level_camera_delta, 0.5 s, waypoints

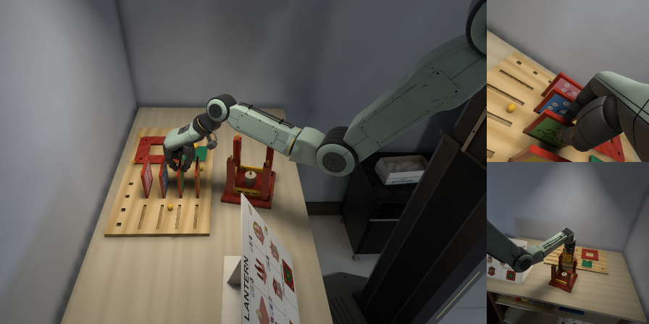R -178 735 809, -5 100 2, -99 -5 9, 0, tips 20 43 149, 21 70 150, 8 53 89, -13 49 79. Base. Camera 846, 2 66 75, 100 -3 0

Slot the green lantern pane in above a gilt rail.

R499483500500500500500t500508498i501492498m500500496r500500496 B500500500
